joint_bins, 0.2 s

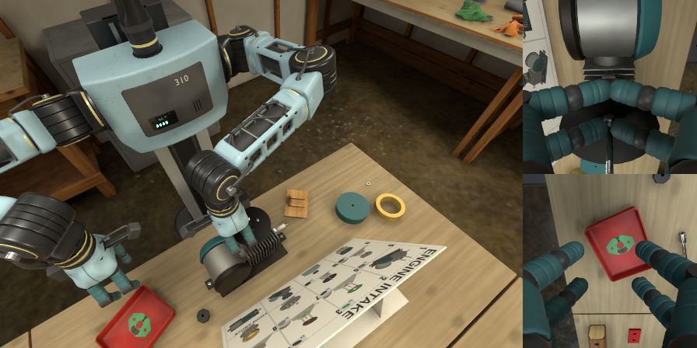R joints 119 67 -108 118 104 -92 49, 411 -266 216, 0 0 -100, 100 0 0, 41, tips 18 -29 131, 19 29 131, -19 28 131, -19 -29 131. L joints 101 9 -96 86 101 -87 74, 445 -34 178, 0 1 -100, -100 3 0, 0, tips 19 6 109, 19 -6 109, -19 -9 109, -19 8 109. Torso joints 654. Base. Camera 706 -87 723, -54 28 -79, 54 84 -7

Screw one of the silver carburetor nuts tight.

128 128 128 128 128 128 128 95 128 128 128 128 128 128 128 128 128 128 128 128 128 128 128 128 128 128 128 1 128 129 128 128 127 128 128 128 128 128 129 127 128 128 128 128
